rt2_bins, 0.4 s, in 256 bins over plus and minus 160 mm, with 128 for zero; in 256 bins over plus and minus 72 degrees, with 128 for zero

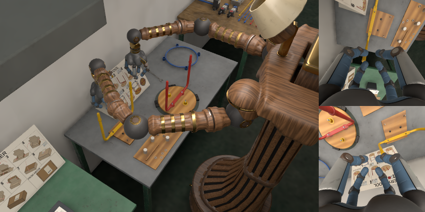R 798 35 353, -2 0 -100, 92 40 -2, 38, tips 0 -29 179, 29 0 179, 0 29 179, -28 0 179. L 801 344 355, -1 -1 -100, -51 -86 1, 38, tips 0 28 178, 29 0 179, 0 -29 179, -29 0 179. Base. Camera -34 1094 1579, 35 -56 -75, -84 -54 1

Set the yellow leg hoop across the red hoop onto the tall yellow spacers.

0 146 166 119 128 128 133 205 128 128 128 128 128 128 128 128 128 128 128 128 146 166 115 128 128 128 205 128 128 128 128 128 128 128 128 128 128 128 128 128 128 128
